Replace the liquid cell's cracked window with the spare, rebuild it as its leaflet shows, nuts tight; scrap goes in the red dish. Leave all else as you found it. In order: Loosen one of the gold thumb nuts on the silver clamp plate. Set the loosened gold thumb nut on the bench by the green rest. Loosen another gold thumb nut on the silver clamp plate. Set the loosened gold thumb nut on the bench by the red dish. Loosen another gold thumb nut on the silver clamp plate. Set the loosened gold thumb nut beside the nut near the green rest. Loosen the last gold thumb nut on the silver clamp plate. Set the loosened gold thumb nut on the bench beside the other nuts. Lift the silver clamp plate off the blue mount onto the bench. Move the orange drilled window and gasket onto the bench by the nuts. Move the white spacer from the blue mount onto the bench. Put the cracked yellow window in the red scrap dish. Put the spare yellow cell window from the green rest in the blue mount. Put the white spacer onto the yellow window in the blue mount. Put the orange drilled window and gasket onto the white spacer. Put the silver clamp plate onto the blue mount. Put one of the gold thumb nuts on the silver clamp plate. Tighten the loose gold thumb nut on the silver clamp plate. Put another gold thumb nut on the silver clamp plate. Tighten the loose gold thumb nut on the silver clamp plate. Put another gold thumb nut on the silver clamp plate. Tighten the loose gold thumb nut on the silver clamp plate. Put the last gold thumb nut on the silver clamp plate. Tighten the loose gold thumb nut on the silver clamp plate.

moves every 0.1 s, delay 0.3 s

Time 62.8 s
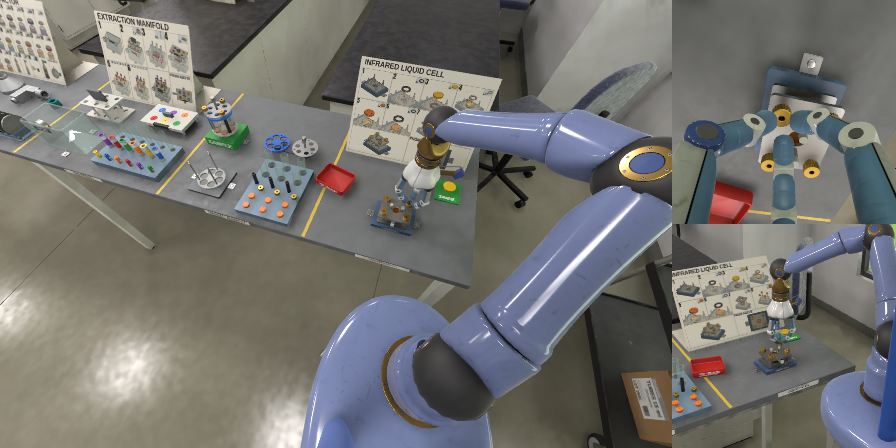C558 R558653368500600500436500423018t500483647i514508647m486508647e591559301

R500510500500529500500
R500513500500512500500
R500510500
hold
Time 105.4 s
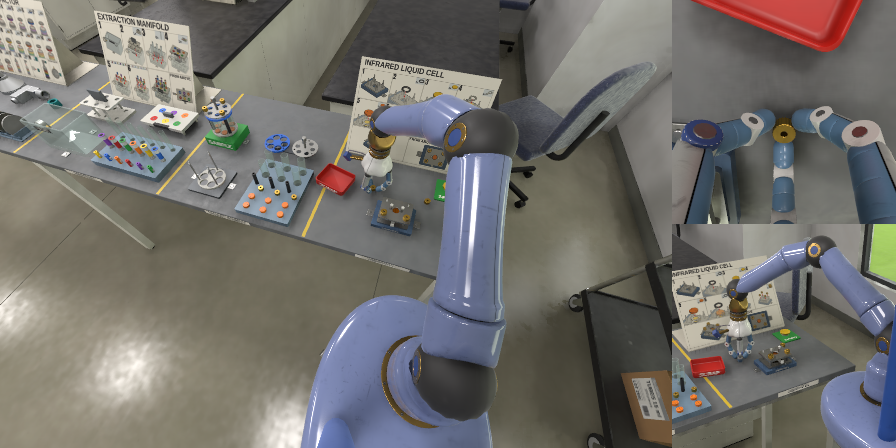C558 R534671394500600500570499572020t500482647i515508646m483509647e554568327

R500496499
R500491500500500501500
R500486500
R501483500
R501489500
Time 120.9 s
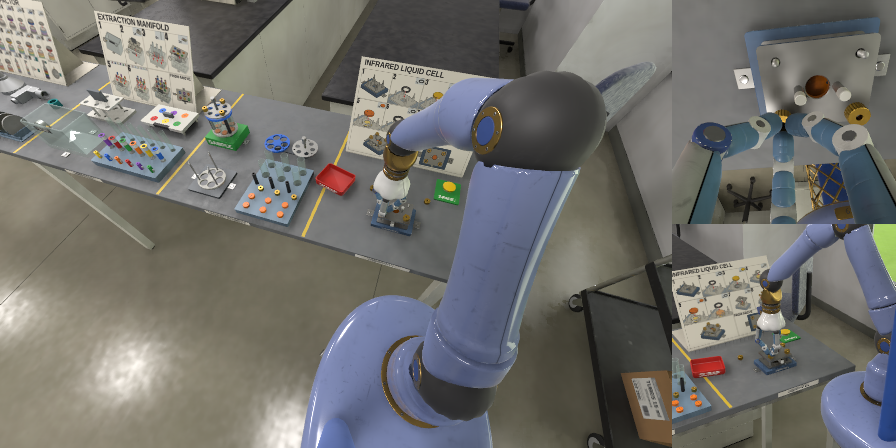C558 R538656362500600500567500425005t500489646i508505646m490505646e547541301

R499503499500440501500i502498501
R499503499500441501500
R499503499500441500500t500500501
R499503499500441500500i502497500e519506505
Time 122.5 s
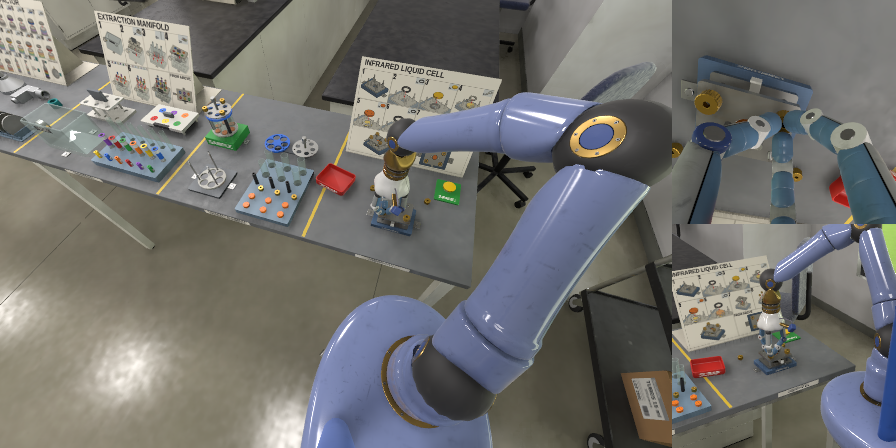C558 R538656362500600500410500543007t500489647i510503647m489504647e576550304

R500502499500441501500i500503500m505503499
R500502499500440500500i500503500
R500502499501440500500
R501501499501445501500i500501500m504503499e517520504
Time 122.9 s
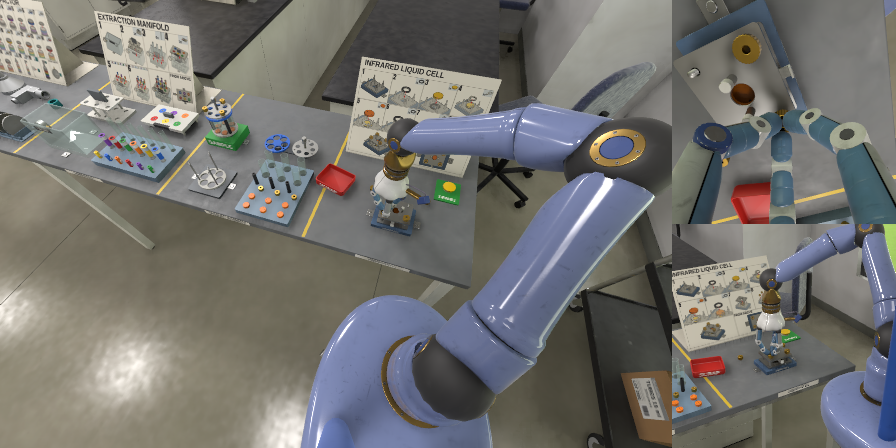C558 R538656362500600500410500457006t500489647i510503647m489504647e584557306

R500497499500466501500
R500493500500491500500m502500500
R500494500500522499500m498498500
R500498500499547499500
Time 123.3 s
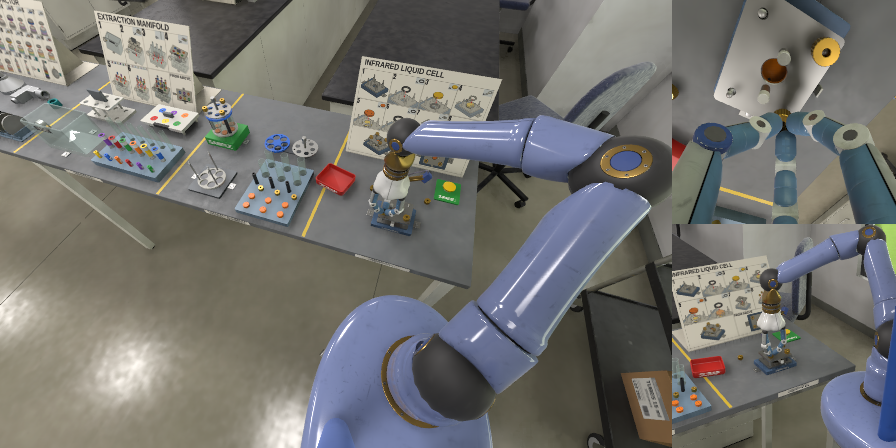C558 R538656361500600500474500403006t500490646i510505647m492507647e591564307

R500499501499556500500m497498500e485483496
R500499500500558500500
R501500500499559499500
R500500500499558499500e482485497
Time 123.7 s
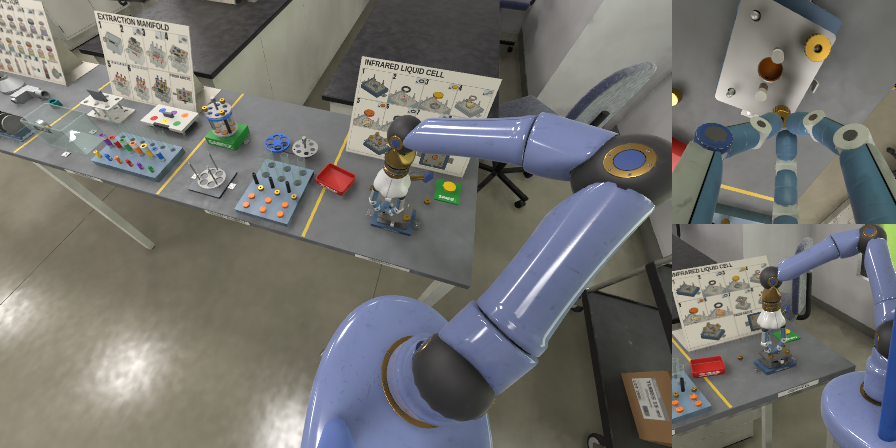C558 R538654361500600500450500413005t500490647i510506647m493506646e589561306

R500500500500558499500
R500500500500559499500
R500499500499558500500
R500499500499558500500e483490496
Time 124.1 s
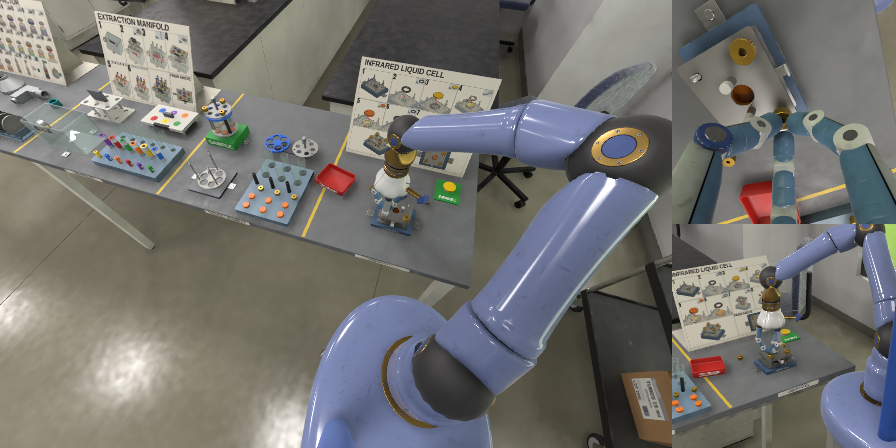C558 R538654361500600500401500485006t500490647i510506647m491505646e581553304

R501500500499559499500
R500500500499558499500
R500500500500558499500
R500500500500558499500e484493497
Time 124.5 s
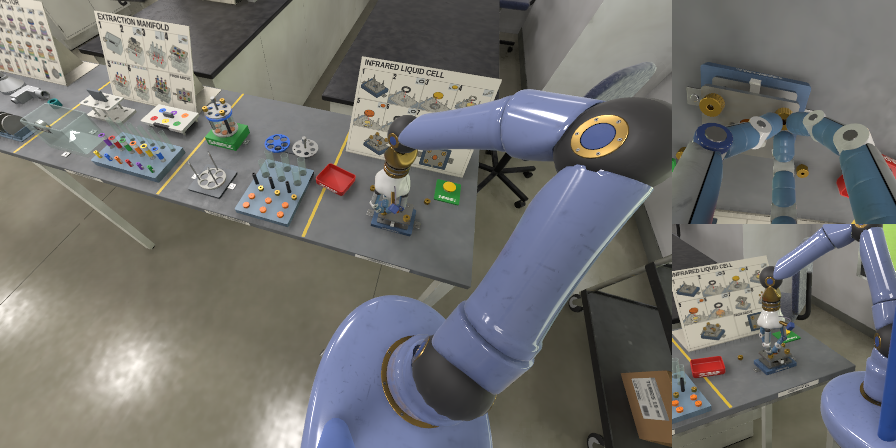C558 R538654361500600500427500568006t500490647i510506647m491505646e572547302

R500500500500558500500
R500500500500558500500
R500500500499558499500
R500500500499558499500
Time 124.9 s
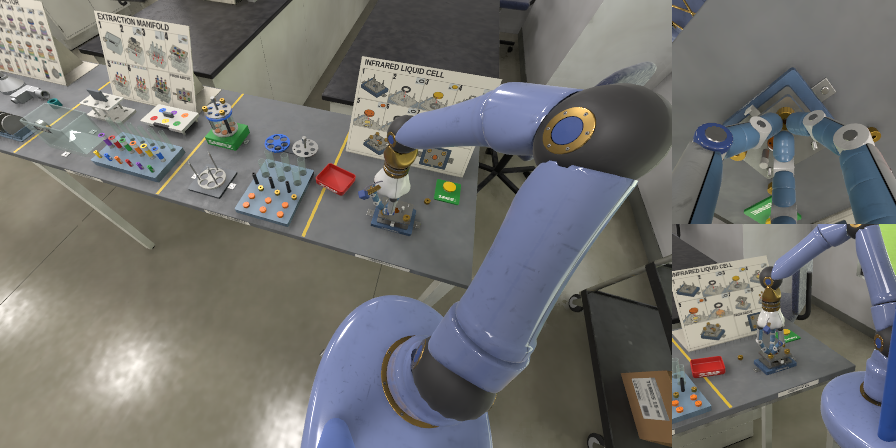C558 R538654361500600500507500600006t500490647i510506647m491505646e564544301

R500500500500558499500e487497498
R500500499500554499500
R500504500500534500500
R500508500500511500500
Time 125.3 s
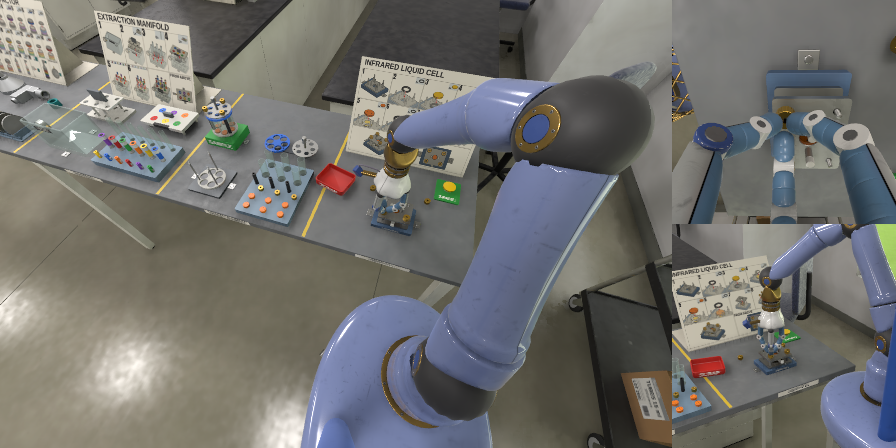C558 R538654361500600499582500557006t500490647i510506647m491505646e556541301

R501506500
hold
R500504498
hold
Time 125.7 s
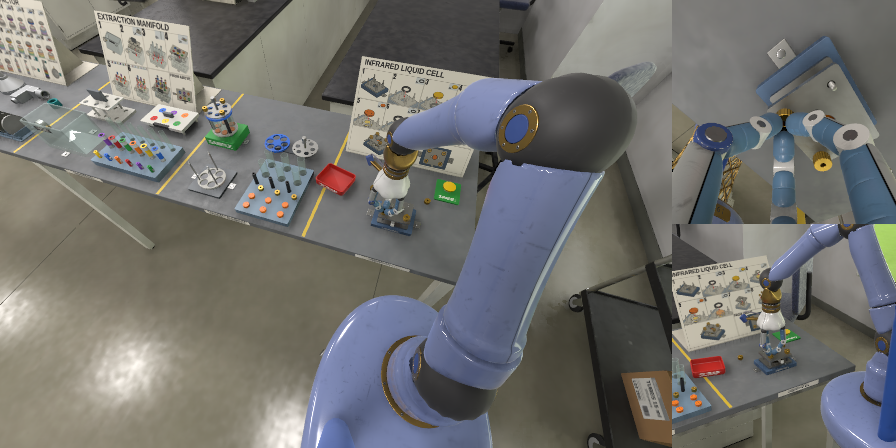C558 R538655362500600500600500508005t500490647i509505646m491505646e553541301

R500504498499496500500i501502502
R500504499499475500500
R500504499500452500500
R500503498500442501500i502502503
R500503498499440501500e520506504
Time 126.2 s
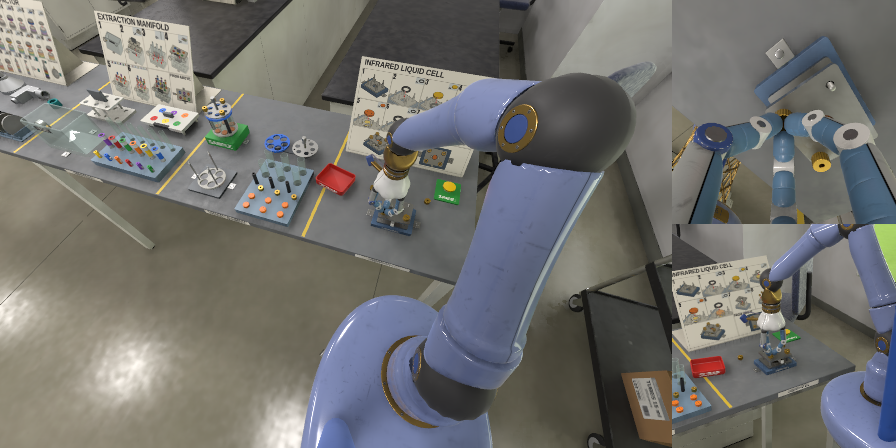C558 R538655362500600500600500510005t500490647i509504645m491505646e553541301

R500504499499440501500i503501503
R500504499500440501500
R500504498500440500500i504500503
R500504498500441500500i505500503m501500500e520510505
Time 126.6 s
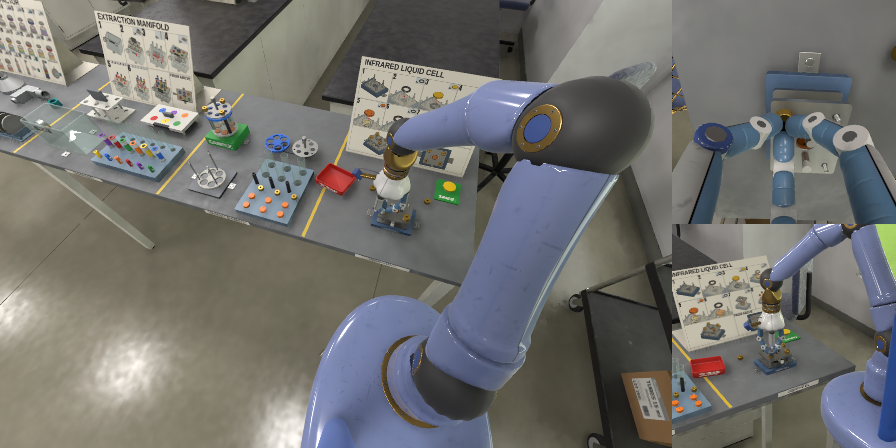C558 R538655362500600500563500578005t500490647i507506646m490505647e559542302

R500504499499440500500i506500503e523512506
R501504499499440500500i507500503e522512506
R501504499500440501500i508500503m502499499e521512505
R501504499500440501500i508500503e521513505
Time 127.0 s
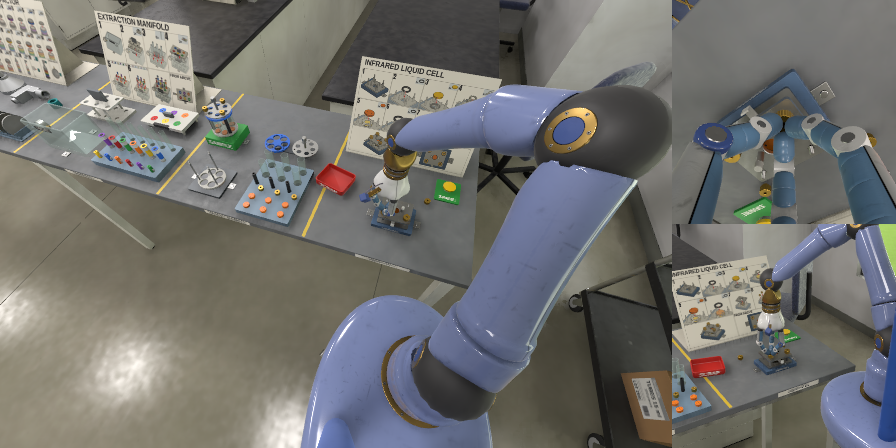C558 R538655362500600501479499598005t500490647i506506646m489506647e567545302

R500503499500440500500i509500503m502499499e521515506
R500503499500441500500i510500504m503499499
R500503499501440500500i510500504
R501503499501440500500i510500504
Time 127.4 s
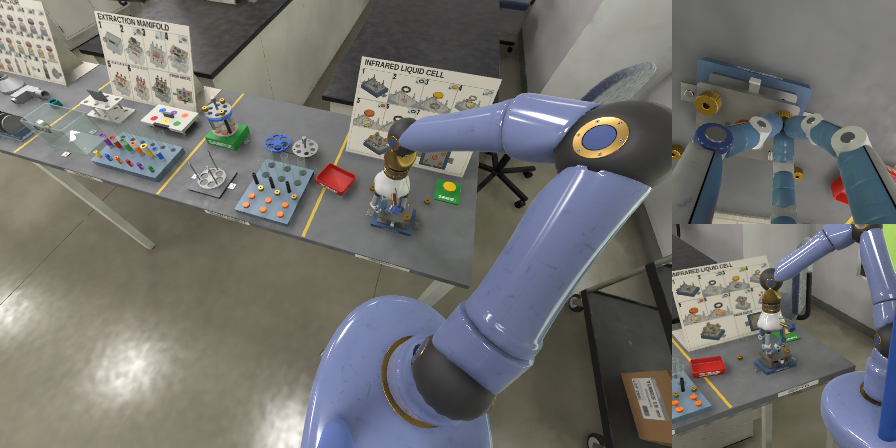C558 R538656362499600500410500544005t500490647i506506646m490506647e576550304

R501503499500440500500i511501504e521520505
R501503499500440501500
R501503499500440501500i511502505
R501502500501444500500i511502505m500501500
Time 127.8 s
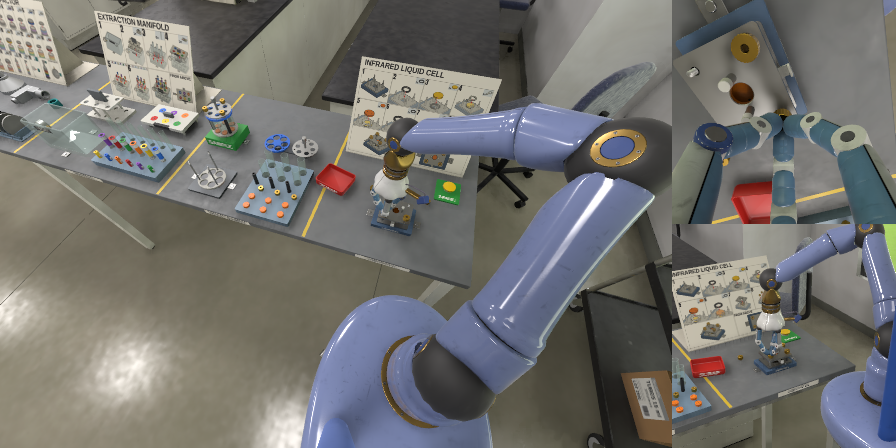C558 R538656362500600500409500458003t500490647i507504645m491505647e584556306

R501498500501466500500i511503505m499500500
R501494500500488500500e506504499
Ri502502500
R500498500i493500497
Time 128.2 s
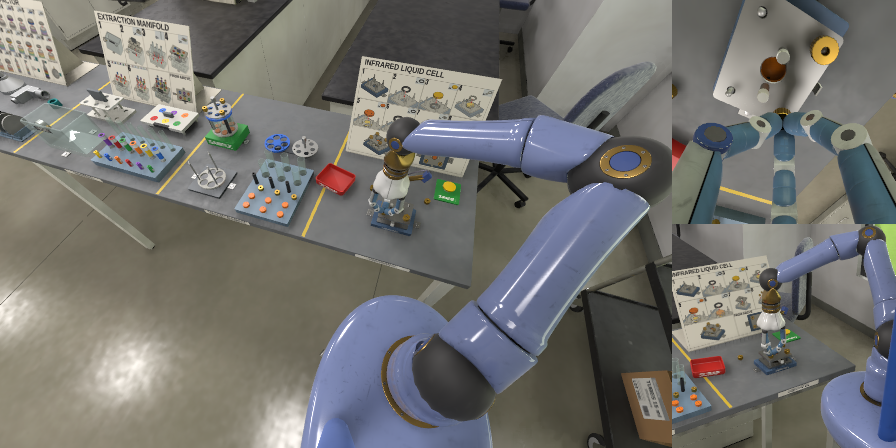C558 R538655361500600500475500403004t500489647i509503646m492505646e591564308

Ri492499497
Ri494499498
R500499500500503500500t500497500i499501499m497502500
R500498500500519500500t500492500i506504499m493504500
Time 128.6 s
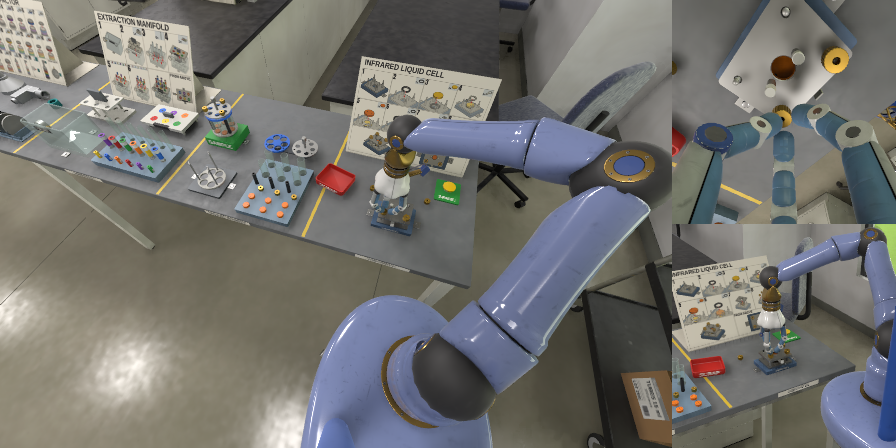C558 R538654361500600499485500401009t500489647i515506649m491505646e592565307

R500497500500538500500t500490500i508505499m492505500
R500497500500548500500t500493500
R500498500499551500500e487485496
R500499500499551499500
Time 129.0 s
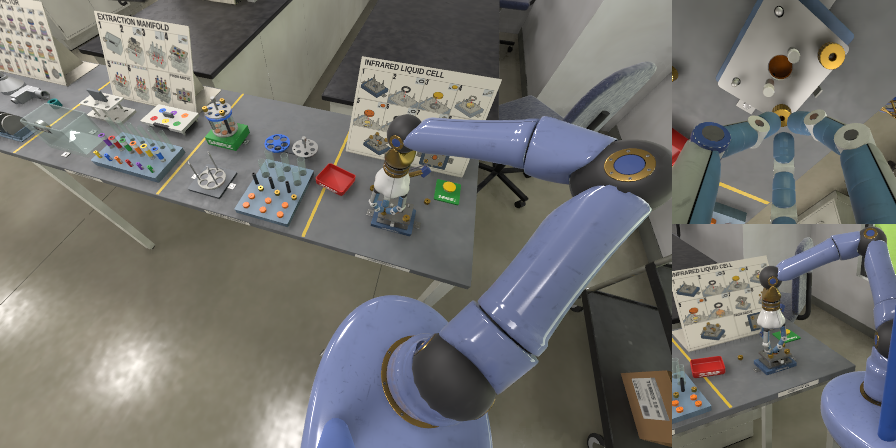C558 R538654361500600500472500404011t500486647i511507647m489506646e591564307

R500500501499551499500
R500500500500551499500
R501500500500551499500e484487495
R500500500500551500500
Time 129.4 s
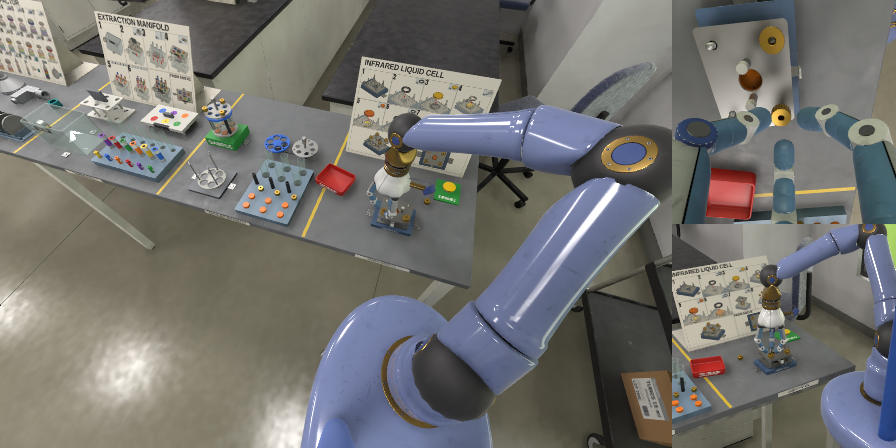C558 R538653361500600499414500449025t500480647i518510646m483510646e585556305

R500501500500551500500
R500503500499549500500
R500506500499543500500e488496502
R500510500500525500500
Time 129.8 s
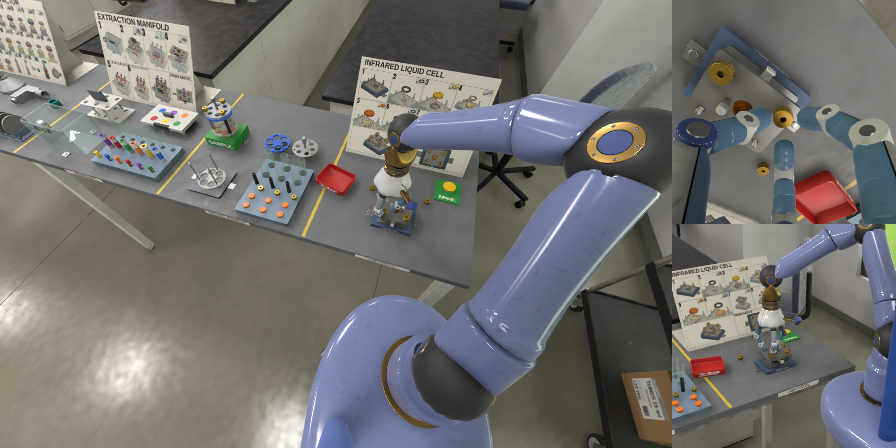C558 R538653361500600500403500525025t500480647i518510646m483510646e577550303

R500513500500509500500
R500509500
hold
hold
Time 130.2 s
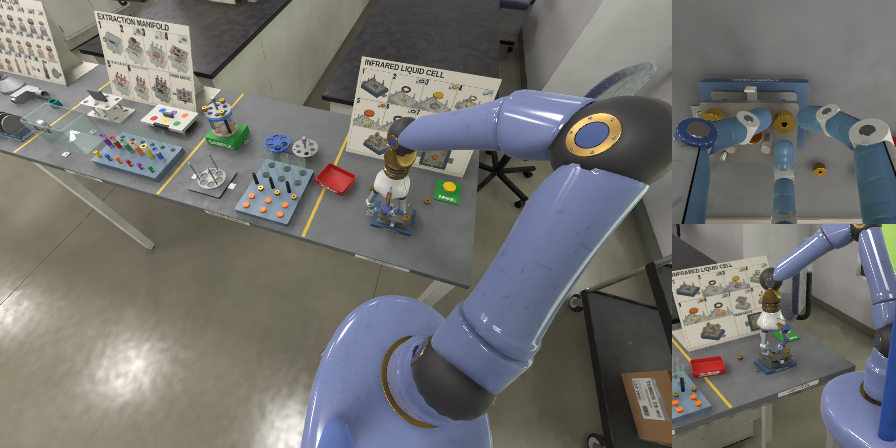C558 R538656361500600500434500575025t500480647i518510646m483510646e572548303

hold
Rt500503500i498499500m502499500
Rt500505500i496498500m504498500
Rt500505500
Rt500505500i496498500m504498500
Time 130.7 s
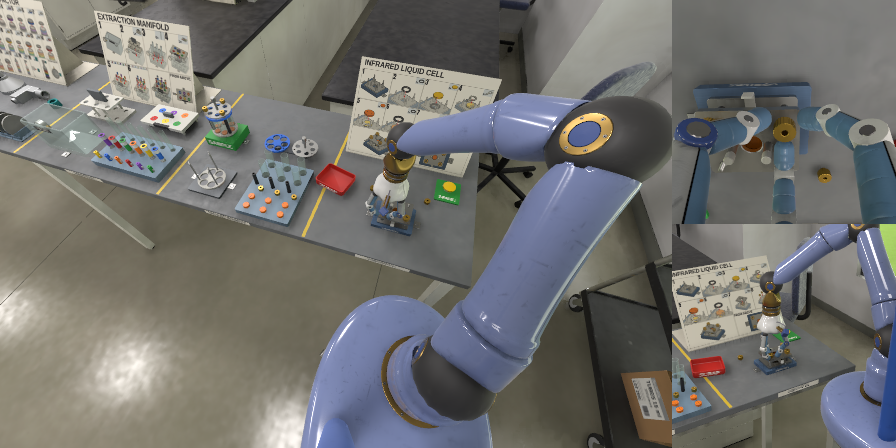C558 R538658361500600500435500576025t500480647i518510646m483510646e572549304

Rt500505500i496498500m499500500
Rt500501500i496498500m499500500
Rt500502499i498498499m504497498
Rt500505497i494496497m510494496
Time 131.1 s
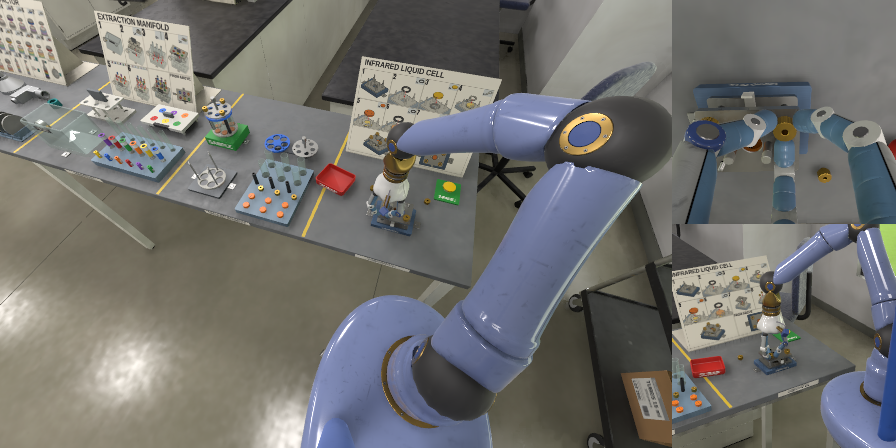C558 R538658361500600500435500576017t500485647i514508646m485509647e572549304

Rt500507496i493495495m511494495
Rt500508496i491495495m511494495
Rm510495495
hold
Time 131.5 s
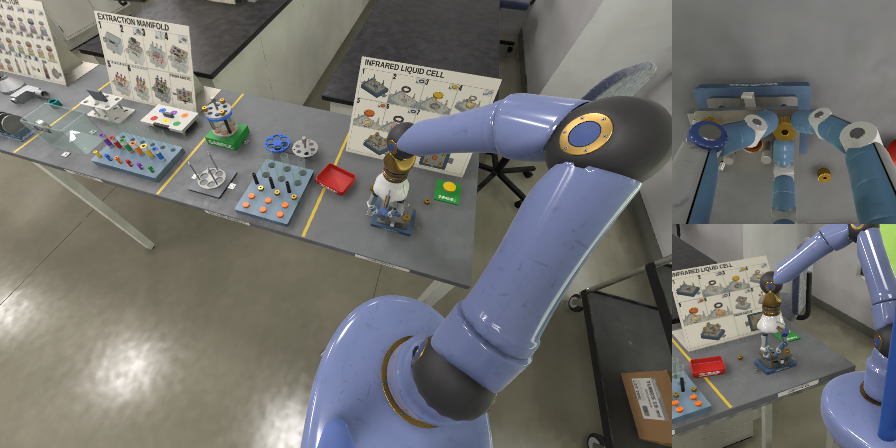C558 R538658361500600500435500576014t500486647i513508647m486508647e572549304

hold
R499499500500482500500
R499499500501465500500
R500499499501459500500
R499499499500459500500t500509496i489493494m512494494e516510503
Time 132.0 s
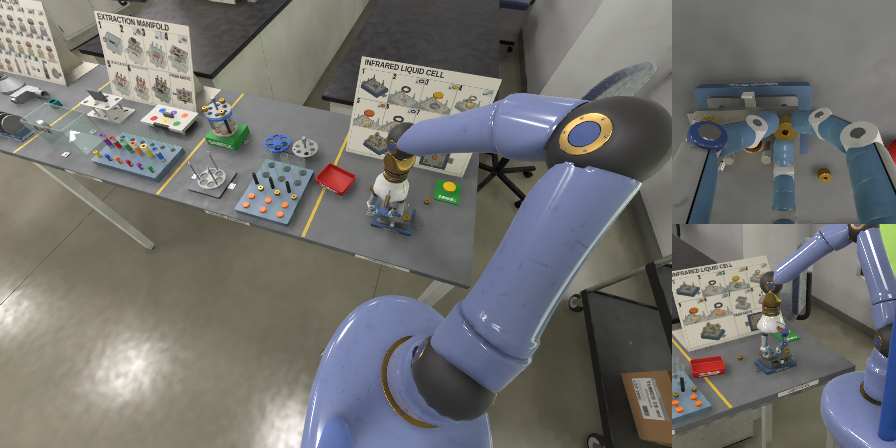C558 R538658361500600500432500574014t500487646i513508646m486508646e572549304

R499500499500459500500t500510495i488493493m514494493
R499499499500461501500t500511495i488492493m515494492
R499498499500476500500i488493493
R499496499500492500500
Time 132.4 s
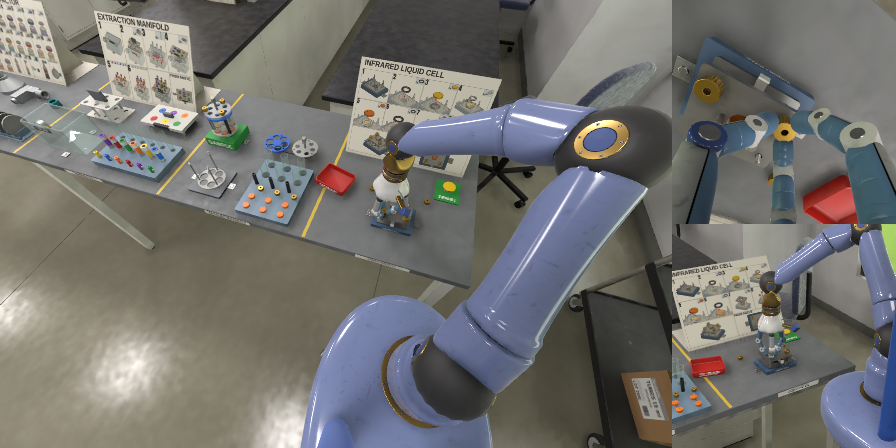C558 R538658361500600500402500521013t500486646i512507646m486507646e577552305

R499494499m514494493
R500493499
R500495499
Rt500507497i491495495m509495496
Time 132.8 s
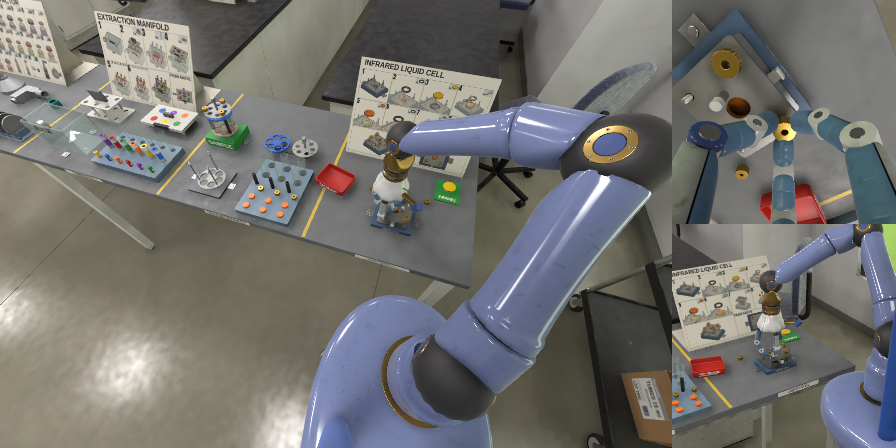C558 R538657361500600500400500492013t500486646i513507646m487507646e581554306

hold
hold
R508493501500515500500m510495495
R518487502500531500500
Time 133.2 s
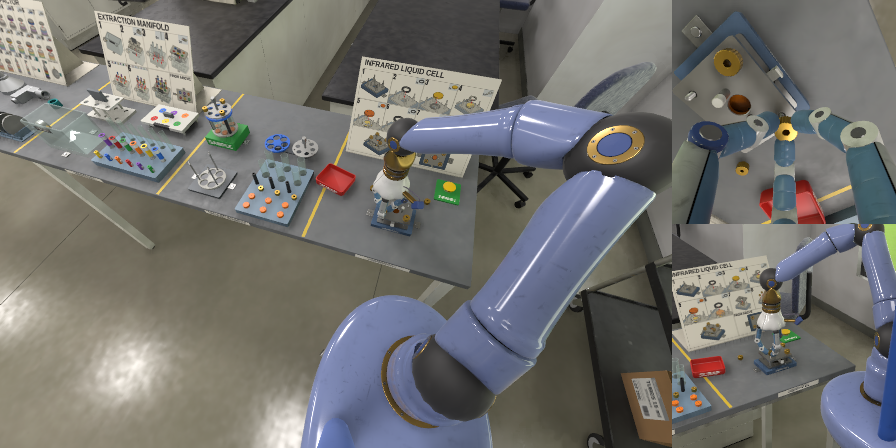C558 R538656361500600500400500492014t500487646i513508646m487508646e581553305

R524490502500541500500
R527497503499547500500t500508496i488493494m512494494e497492490
R529499504499550500500t500509495i487493493m513493493e498494492
R530499503499551499500t500510495i486492492e496493493
